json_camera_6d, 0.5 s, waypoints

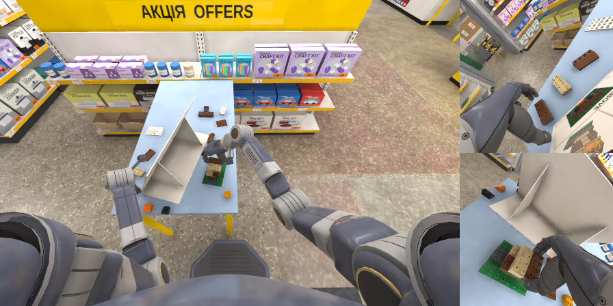R -70 38 791, 0 55 83, -98 -16 11, 57, tips 15 11 125, 24 83 125, 7 84 125, -10 43 56, -22 42 51. L -438 146 733, 0 56 83, 90 37 -25, 79, tips 16 0 125, 24 -94 125, 7 -93 125, -10 -40 66, -21 -39 60. Base. Head 0 56. Camera 1514, 0 -56 -83
{"right": {"position": [-0.070, 0.038, 0.791], "rotation": [-0.189, 0.819, -0.542, -0.982, -0.157, 0.105], "gripper": 0.057, "thumb": [0.015, 0.011, 0.125], "index": [0.024, 0.083, 0.125], "middle": [0.007, 0.084, 0.125], "ring": [-0.010, 0.043, 0.056], "little": [-0.022, 0.042, 0.051]}, "left": {"position": [-0.438, 0.146, 0.733], "rotation": [0.440, -0.746, 0.501, 0.898, 0.365, -0.245], "gripper": 0.079, "thumb": [0.016, 0.000, 0.125], "index": [0.024, -0.094, 0.125], "middle": [0.007, -0.093, 0.125], "ring": [-0.010, -0.040, 0.066], "little": [-0.021, -0.039, 0.060]}, "base": [0.000, 0.000, 0.000], "head": [0.001, 0.977]}

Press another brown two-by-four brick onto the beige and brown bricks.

{"right": {"position": [-0.068, 0.053, 0.803], "rotation": [-0.189, 0.830, -0.525, -0.982, -0.155, 0.108], "gripper": 0.043, "thumb": [0.018, 0.049, 0.115], "index": [0.022, 0.063, 0.122], "middle": [0.005, 0.065, 0.120], "ring": [-0.010, 0.044, 0.055], "little": [-0.021, 0.042, 0.051]}, "left": {"position": [-0.438, 0.146, 0.732], "rotation": [0.440, -0.746, 0.501, 0.898, 0.365, -0.246], "gripper": 0.079, "thumb": [0.015, 0.000, 0.125], "index": [0.024, -0.094, 0.125], "middle": [0.007, -0.094, 0.125], "ring": [-0.010, -0.040, 0.065], "little": [-0.021, -0.038, 0.060]}, "base": [0.000, 0.000, 0.000], "head": [0.001, 0.976]}
